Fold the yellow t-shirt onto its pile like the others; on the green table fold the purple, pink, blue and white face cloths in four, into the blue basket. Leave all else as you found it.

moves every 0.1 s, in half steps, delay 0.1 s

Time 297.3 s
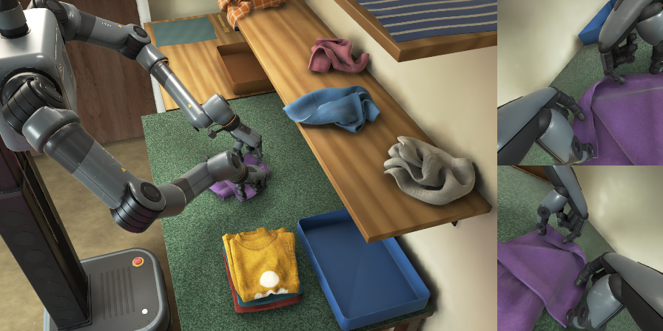C543 R497764503501600501575498566023t517519623i526574625m506544575r487541566e437680415 L496762542501600499402501521023t517481623i526427624m506456575r487460567e403679594

L498506499
hold
L500504500i500499501
hold
Lt500501501
R499504502t501502500i500498500 Lt501498500i500503500
Rt501505500i500495500 Lt500495500i499506500
R501504503 L503504499
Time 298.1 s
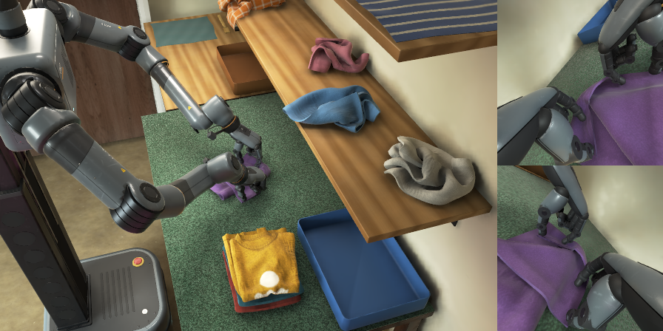C543 R497765503502600501575498566023t516519623i526573625m506544575r487541566e437680416 L496763542501600499402502521022t516480624i526427625m506456575r487460567e403679593

R503504503i500495500 Lt500495500i499507500
R503506503t501500500i500494500 L504504500t500495500i499508499
R503506503 Lt500495500i499508499
R503506503t501501500i500493500 L504506502t500495500i499508499
R503506503i499493500 Lt501494500
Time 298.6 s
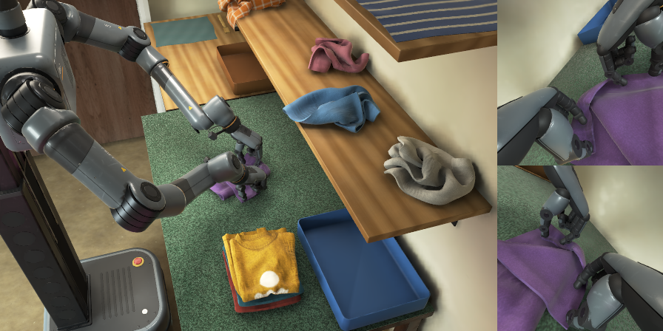C543 R497765504502600501575498566022t516517624i525568625m506544575r487541566e438680416 L497763542501600499402502521015t516477624i525434625m506456575r487460567e404679592

R504506502t501502500i499492499 L504504502t501498500i500506500
R504506502i499491499 Lt501498499i500507499
R504506502i499491499 L504506502i499507499
R503506503 L504506502i499508499
Ri499492499 L504506502
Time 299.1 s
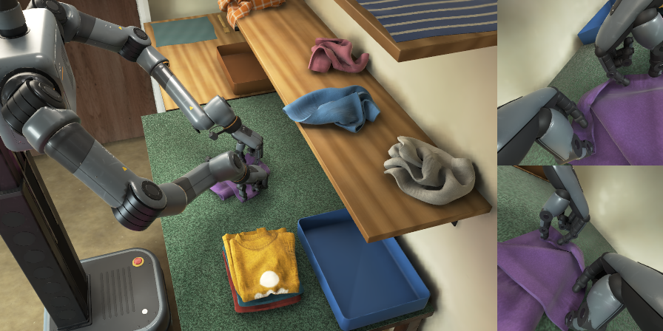C543 R498765505501600502575498566021t516515624i525561626m506544575r487541566e438680417 L497764542501600499402502521012t516477624i525441625m506456575r487460567e404679592

Ri499492499 Li499507500
Ri499492499 Li499507499
Rt501508499i500493497 Li499508498
Rt501512499i499490496m500500498r500500498 Lt501496500i500505499
Rt501516498i499488495m500500497r500500497 Lt501491499i500508497m500500499r500500499
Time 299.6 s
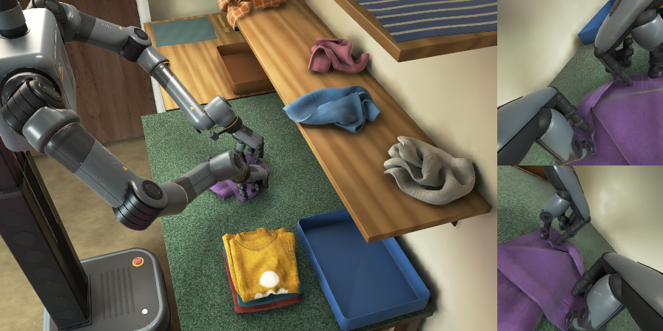C543 R499765505502600502575498566017t516516624i524553626m506544575r487541566e438681418 L498764542501600499402502521009t517477624i524447626m506456575r487460567e404679591

R502506501m500500497 Lt501487498i499511496m500500497r500500497
R504506502t502513498m500500497r500500497 L502506501t501485497i499512495
Rt502510498i500496499m500500497r500500497 Lt501486497i499507497m500500497r500500497
Rt502510498m500500497 Lt501487497m500500497r500500497
Rt501511498i499496498m500500497r500500497 L502504501t501487497i499507496m500500497r500500497
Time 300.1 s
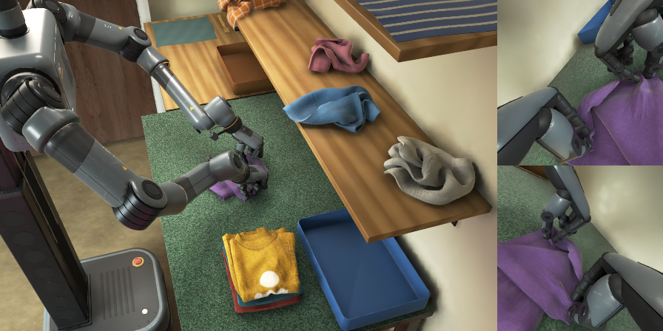C543 R498765505501600501575498566003t516524623i523543622m506544570r487541562e438681418 L498764542501600499402501521000t516473623i523456623m506456572r487460564e404679591

Ri499495498m500500497 Li499508496m500500497r500500497
R502502501m500500497r500501497 L502502501m500500497r500500497
Rt501511498m500500497 L502500501t502487497m500500497
R502500501t501513498i499494497r500501498 Lm500500497r500499498
R502498501m500501498r500501499 L502498501m500500497r500499498
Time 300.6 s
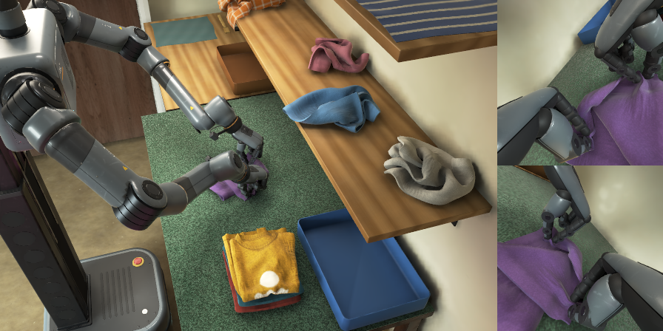C543 R498765505501600501575498566002t516524623i523542622m506544565r487541558e438681418 L498763542501600499402501521000t516471623i523455623m506456567r487460559e404679592

Rt502514497r500501499 Lm500499498
Lm500499498r500499499
R500500500
Lr500499499
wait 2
R500496500500498500500 L499494502500502500500
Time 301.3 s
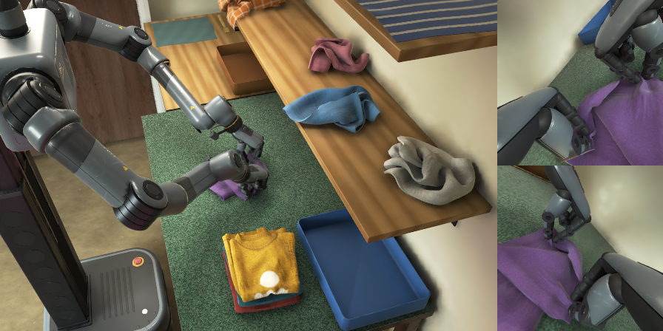C543 R499764505501600501575498566002t516526624i523544623m506545564r486543557e438680417 L498763542501600499402501521000t516471623i523455623m506455563r486458556e404679592

R500488500499494502500 L497484503500506500500
R500482500497490501500 L496474505502508501500
R498476499498488499500 L494468504501510503500
R495468496499486502500 L492458503501514503500
R495462496499482502500 L486452503499518502500e506450533
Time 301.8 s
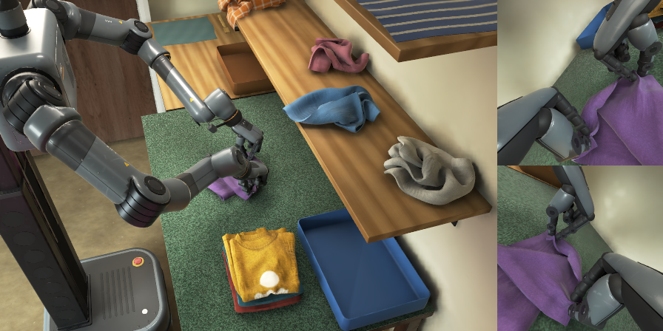C543 R498760505501600501570499572002t516526624i523544623m506545564r486543557e440676416 L497757543500600500404500528000t516470623i523455623m506455563r486458556e405675595

R493458495499480502500e523446486 L481448505500520500500e503444536
R491454494499480502500e521440485 L476448505500520500500e496446535
R489452491499478502500 L470448505499520502500e490446535
R483450489500478500500 L464450503499522502500
R480448485500478500500 L461452499500522500500
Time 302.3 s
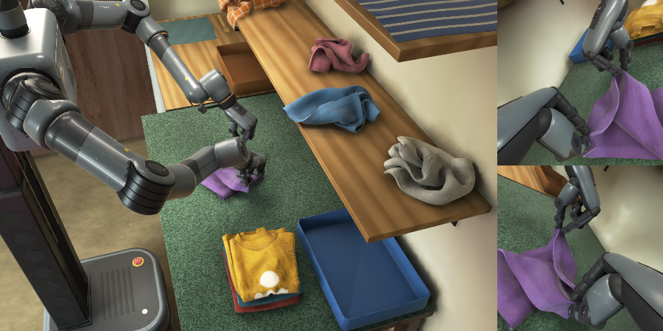C543 R496747503500600500555500584002t517527624i523544623m506545564r486543557e445662412 L491743544500600500411500545000t516470623i523455623m506455563r486458556e404661605

R476450484499478502500 L460454499500520500500
R477448482499478502500 L459454500501520503500
R474448483500478500500 L461454499501520503500
R474446483500478500500 L462452498500520500500
R474446483499478502500 L463452496500520500500
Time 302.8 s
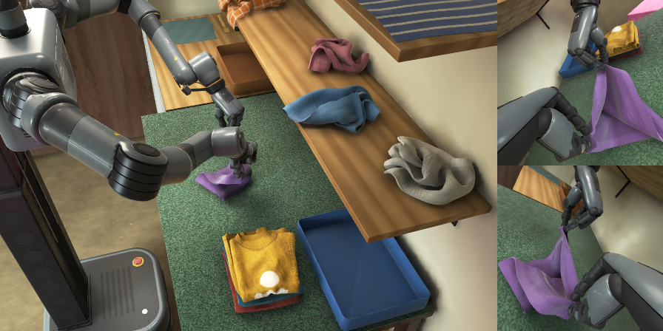C543 R490733499501600501536499593002t517527623i523544623m506545564r486543557e445646406 L480730543500600500421500562000t517470623i523455623m506455563r486458556e400648612

R475446488499482502500 L465450496499518502500
R474446489497486501500 L467448497499514502500
R475444488497490501500 L467448495499510502500
R475442488499494502500e481460484 L470448494501510503500
R477442488500494500500 L470446494502510501500
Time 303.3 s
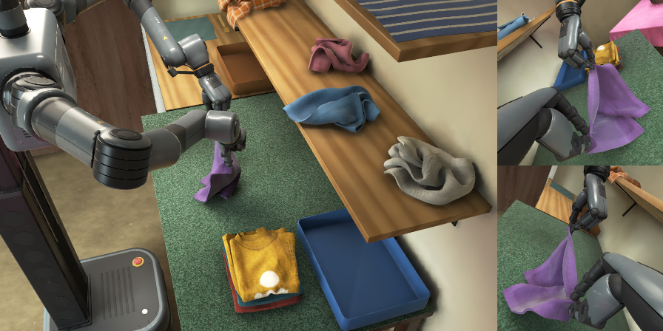C543 R483718495500600500523500597001t517527623i523544623m506545564r486543557e442633400 L470715542500600500431500572000t516470623i523454623m506455563r486458556e394636617

R477444488 L472446495500508500500e477460510
R476444490499496502500 L471448497500508500500e478462506
R476444490499496502500 L471448497501508503500e479464504
R478448491499496502500 L474450496501508503500t501493498e479470504
R479450494500496500500 L477452493500508500500e479472504
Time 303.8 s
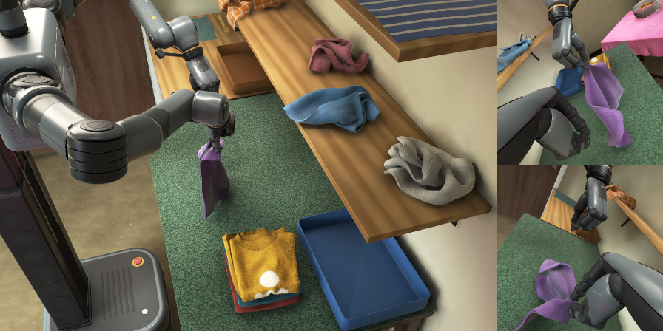C543 R476702493500600500519500598001t516527623i523545623m506545564r486543557e435624395 L462701540500600500437500578000t516466623i523456622m506455563r486458556e388625619

R481456494500496500500 L481460494500506500500t501500501i501496502m500501512r500502511
R484466496 L484468496500504500500t501497501i501493502
R490474498499498502500 L488476497499504502500t501496501
R494482498 L494482500t500495500
R496492498 L496490498t500494500
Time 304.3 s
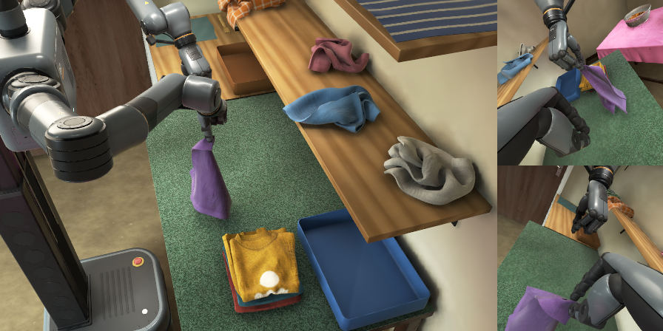C543 R472692491500600500516500599001t516527623i523545623m506545564r486543557e429620392 L458691539500600500441500581000t516465624i523453624m506456575r487460567e383620620

Lt500493500
Lt501496499i500499500m500500499r500500499
Lt501498499i500498501
hold
Lt501497499i500499500
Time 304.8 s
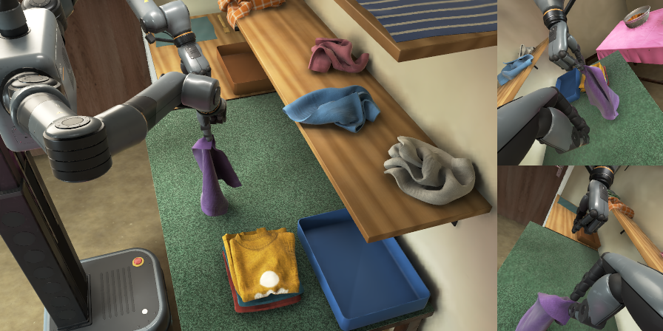C543 R471691491500600500516500599001t516527623i523545623m506545564r486543557e429619392 L457690539500600500441500581000t516463624i524451624m506456574r487460566e383619620

Lt501494499i500503499m500500499r500500499
Lm500500498r500500498
Lt501496499i500501500
hold
Li500501500
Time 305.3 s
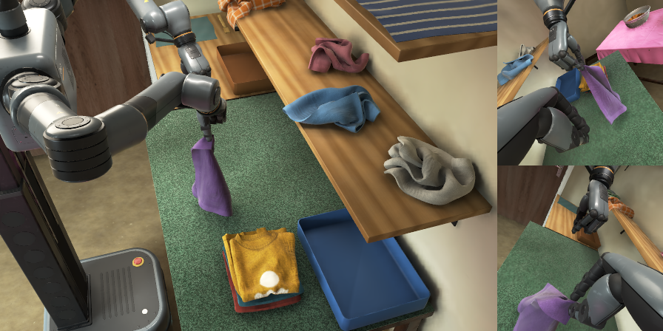C543 R472691491500600500516500599001t517527623i523545623m506545564r486543557e429619392 L458690539500600500441500581000t516461624i524451625m506456572r487460564e383619620

Li500502499
Lt501496499
Lt501495499i500504499m500500499r500500499
Lm500500498r500500498
Lm500500498
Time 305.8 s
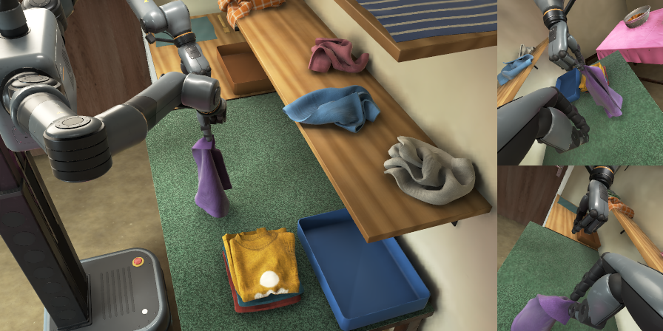C543 R472691491500600500516500599001t516527623i523545623m506545564r486543557e429619392 L458690539500600500441500581000t516460624i524450625m506456572r487460564e383619620

Lm500500498r500499498
Lt501497499i500503499
Lr500499500
Lm500500501r500500501
hold
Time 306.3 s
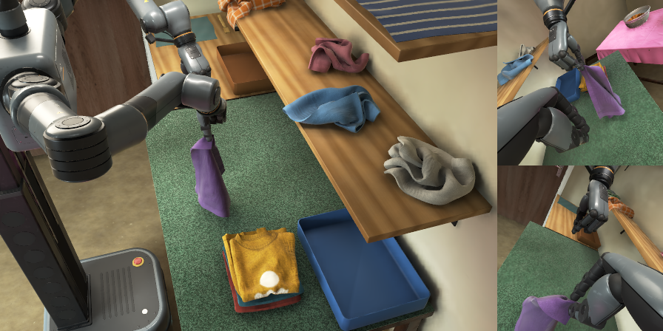C543 R472691491500600500516500599001t517527623i523545623m506545564r486543557e429619392 L458690539500600500441500581000t516460624i524450625m506456570r487459562e383619620

Lr500501501
hold
hold
hold
hold
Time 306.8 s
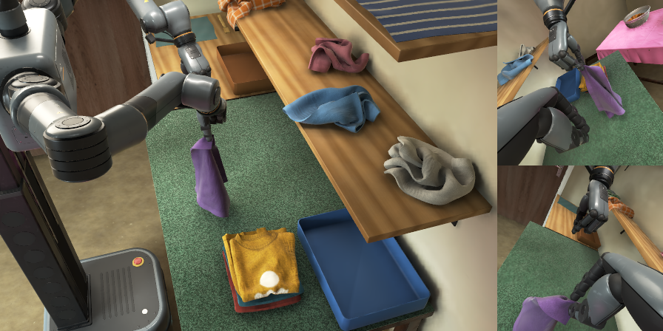C543 R472691491500600500516500599001t516527623i523545623m506545564r486543557e429619392 L458690539500600500441500581000t516461624i524450625m506456571r487459563e383619620

Lt501497499
hold
hold
Lr500500499
Lm500500499
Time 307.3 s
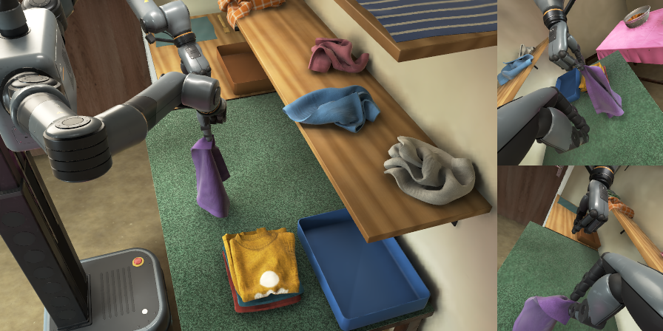C543 R472691491500600500516500599001t517527623i523545623m506545564r486543557e429619392 L458690539500600500441500581000t516461624i524450625m506456571r487459563e383619620

hold
hold
hold
hold
hold
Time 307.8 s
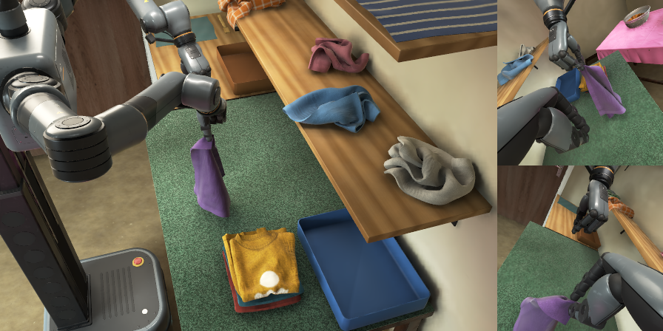C543 R472691491500600500516500599001t516527623i523545623m506545564r486543557e429619392 L458690539500600500441500581000t516461624i524450625m506456570r487459562e383619620

hold
hold
hold
hold
hold
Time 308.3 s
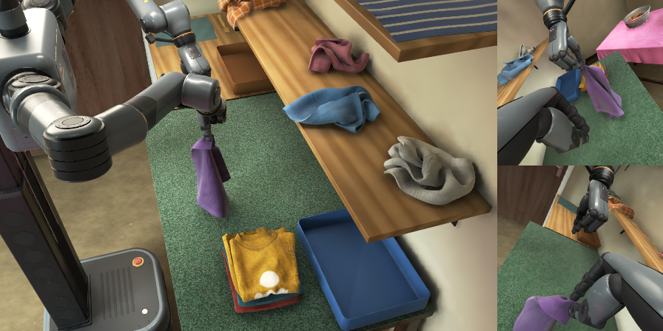C543 R472691491500600500516500599001t516527623i523545623m506545564r486543557e429619392 L458690539500600500441500581000t516461624i524450625m506456570r487459562e383619620

hold
hold
hold
hold
Li500502499
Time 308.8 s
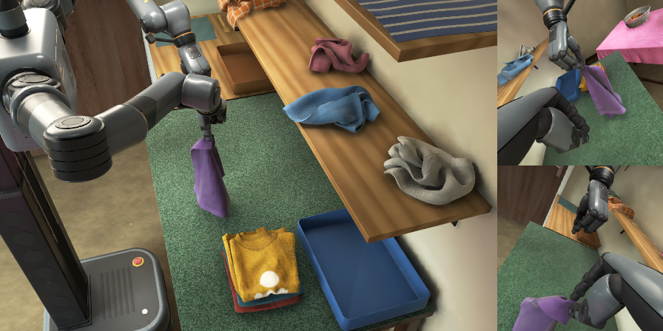C543 R472691491500600500516500599001t516527623i523545623m506545564r486543557e429619392 L458690539500600500441500581000t516461624i524450625m506456570r487459562e383619620

hold
hold
Li500503499m500500499r500499499
Lt501497499
hold
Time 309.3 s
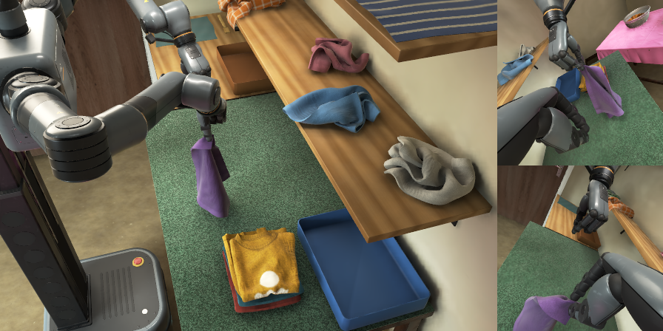C543 R472691491500600500516500599001t516527623i523545623m506545564r486543557e429619392 L458690539500600500441500581000t516460624i524449625m506456569r487459562e383619620

hold
hold
hold
hold
hold
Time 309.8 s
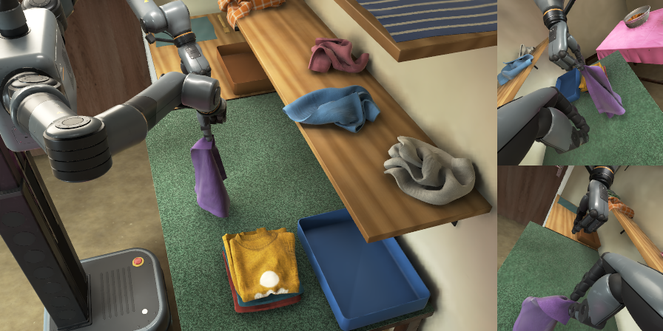C543 R472691491500600500516500599001t516527623i523545623m506545564r486543557e429619392 L458690539500600500441500581000t516460623i524450625m506456569r487458561e383619620

hold
hold
hold
hold
hold
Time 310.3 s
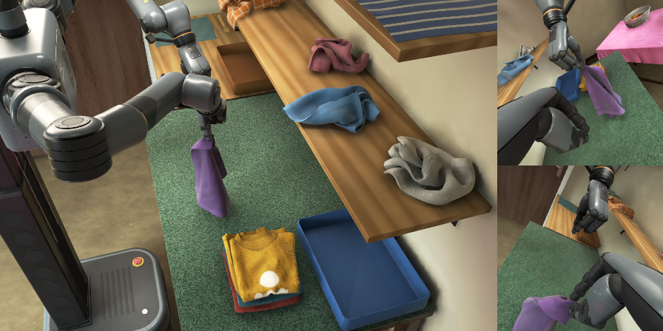C543 R472691491500600500516500599001t516527623i523545623m506545564r486543557e429619392 L458690539500600500441500581000t516460623i524450625m506456569r487458561e383619620

Li500502499
hold
hold
hold
hold
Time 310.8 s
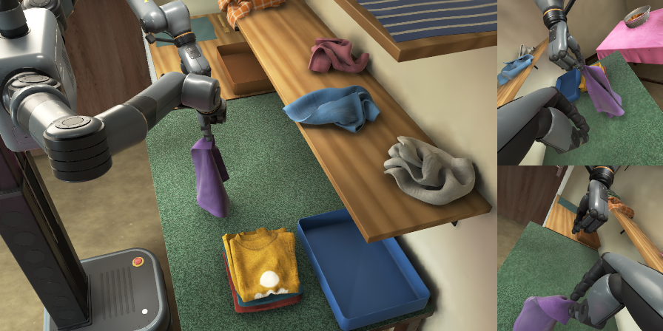C543 R472691491500600500516500599001t516527623i523545623m506545564r486543557e429619392 L458690539500600500441500581000t516460623i524449625m506456569r487458561e383619620

hold
hold
hold
hold
hold
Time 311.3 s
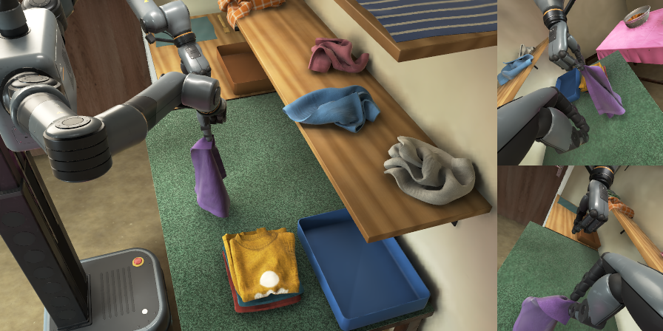C543 R472691491500600500516500599001t517527623i523545623m506545564r486543557e429619392 L458690539500600500441500581000t516460623i524449625m506456569r487458561e383619620

hold
L500502500
L503512499497498501500t500502499i500499500m500500501r500501501
L504526500497498503500t500515501i502485503m500500503r500501503
L512546498493496506500t500528501i503472502m500500505r500501505
L517560496491494507500t500528500i503471500m500500505
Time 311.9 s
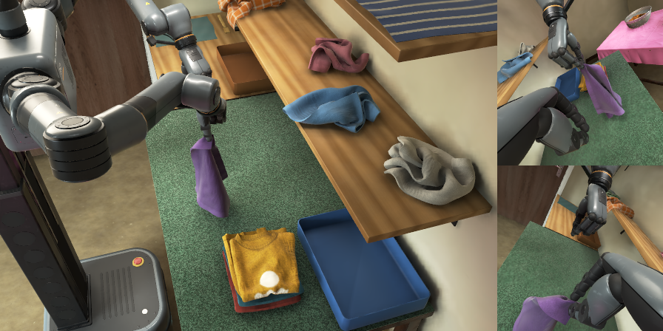C543 R471691491500600500516500599001t516527623i523545623m506545564r486543557e429619392 L458693539498600498440500580000t516464623i524446625m506456570r487459562e384621620

L523570492490492509500i502480498
L526574489489490511500t500508499i501491498r500500501
L529574486487492510500e542540482
L532572485487492510500t501500500
L537568483487490510500i500501500
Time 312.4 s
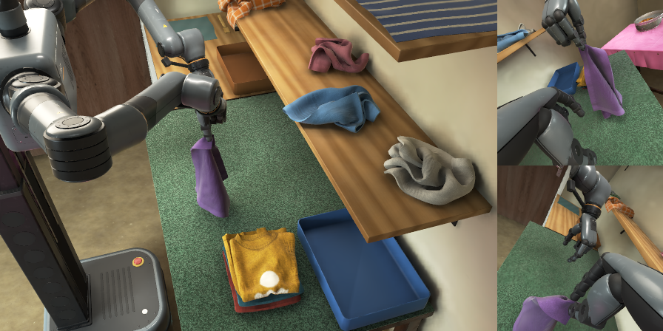C543 R472691491500600500516500599001t516527623i523545623m506545564r486543557e429619392 L464712536490599488435502576038t516491623i527417625m506456575r487460566e394632617

L541566480487490510500
L544562477485490509500
L548558472484492508500
L551554469484492508500
L552550467484492508500
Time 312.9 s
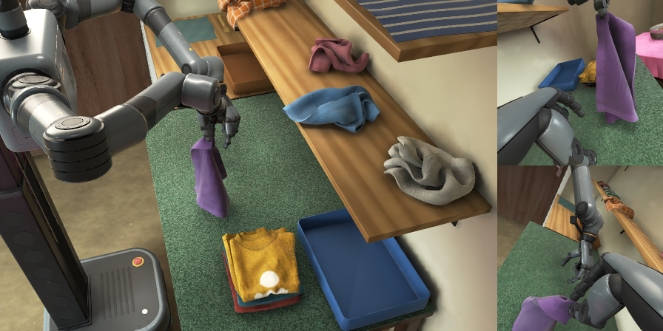C543 R472691491500600500516500599001t516527623i523545623m506545564r486543557e429620392 L476730530481594473428505569037t517491623i527418625m506456575r487460567e405648609

L550542467486492507500
L546536467489492506500
L537526474491494505500
L525516482493496501500
L513506490
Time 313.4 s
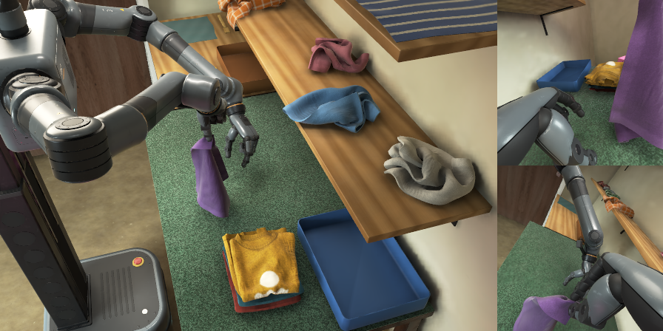C543 R472691491500600500516500599001t516527623i523545623m506545564r486543557e429620392 L488742520476589460423508564037t517490623i527418625m506456575r487460567e412665595

L503502499e504496495
L499500502500500500500
hold
hold
hold
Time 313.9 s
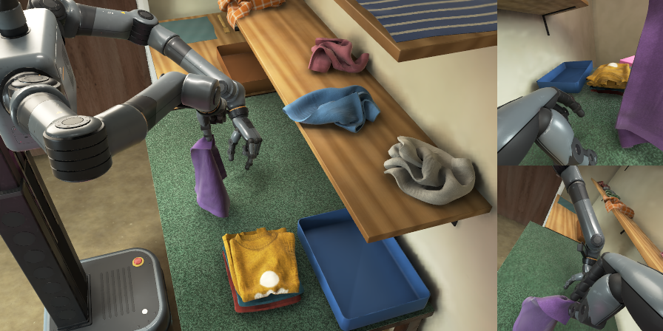C543 R472691491500600500516500599001t516527623i523545623m506545564r486543557e429619392 L490742519476588458423509563037t517490623i527418625m506456575r487460567e413666593

hold
hold
hold
hold
hold
L494500493t500503500i500496500
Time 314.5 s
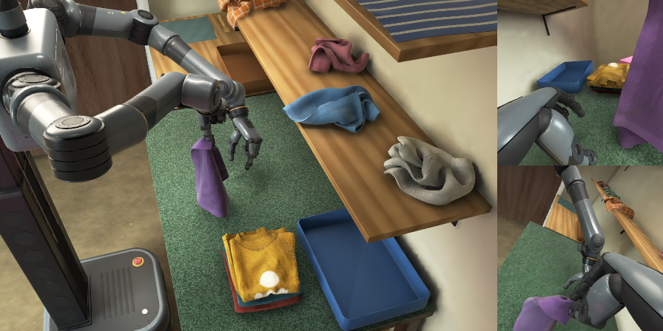C543 R472691491500600500516500599001t516527623i523545623m506545564r486543557e429619392 L490742519477588458423509563037t517490623i527418625m506456575r487460567e413665593

L486500488t500505500i501494500
L478500480
L473500476
L472498473
L472498473
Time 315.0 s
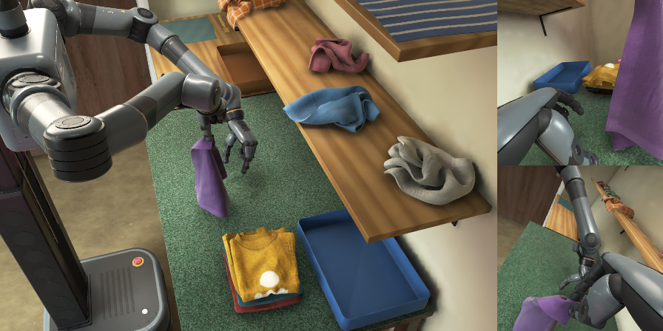C543 R472691491500600500516500599001t516527623i523545623m506545564r486543557e429619392 L486743515477588458423509563044t517495623i527412625m506456575r487460567e412664594

L470500473
L472500473e508478501
L476500479
L483500484
L490500492
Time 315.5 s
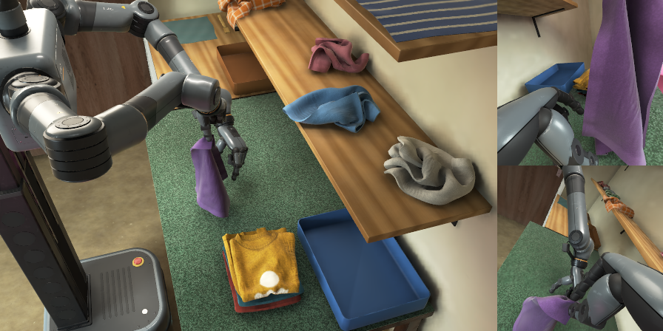C543 R472691491500600500516500599001t516527623i523545623m506545564r486543557e429619392 L478742508477588459423509563045t517495623i527412625m506456575r487460567e414659595

hold
hold
L500500500
hold
L498500499t500494500i499505500
L497498497
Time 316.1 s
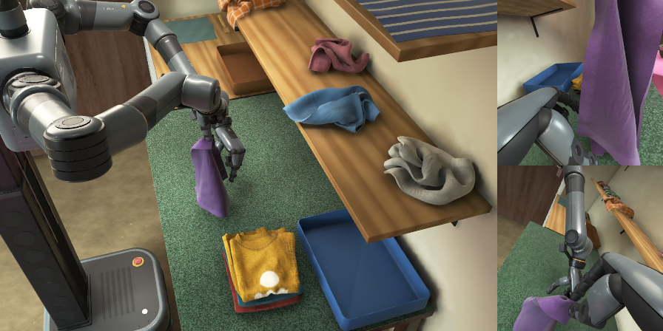C543 R472691491500600500516500599001t516527623i523545623m506545564r486543557e429619392 L477742507477588458423509563045t517495623i527412625m506456575r487460567e414659595

L497496497i499505500
L497496497t500496500i499505500
L494498498i500505500
L494498498t500497500i500505500
Li500505500
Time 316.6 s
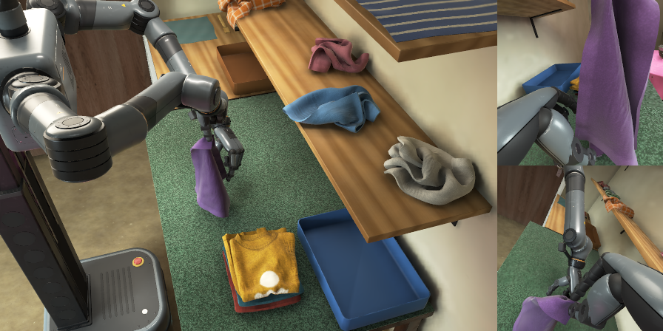C543 R472691491500600500516500599001t516527623i523545623m506545564r486543557e429619392 L476742506477588458423509563033t517488623i527420625m506456575r487460567e414657595

Lt500497500i500505500
Lt500497500i500505500
Lt500496500i500505500
L498500499t500496500i500505500
Lt500496500i500505500
